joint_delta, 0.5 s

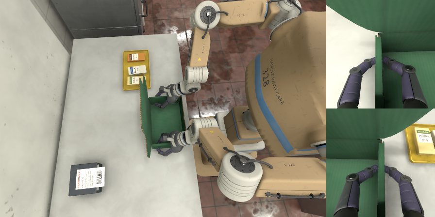R joints 96 2 -127 94 -56 -38 -88, 509 -119 28, 66 -2 -75, -2 -100 2, 5, tips 0 -13 145, 0 9 145. L joints 95 1 -127 92 -55 -38 -89, 513 112 26, 66 2 -75, 2 -100 -2, 6, tips 0 12 144, 0 -11 146. Torso joints 552. Base. Camera 510 262 867, -3 -38 -93, -100 7 1

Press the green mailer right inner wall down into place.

R483500502476518482468495t500503499i500493497 L479506510493498456487494t500499499i500510496 B500500500
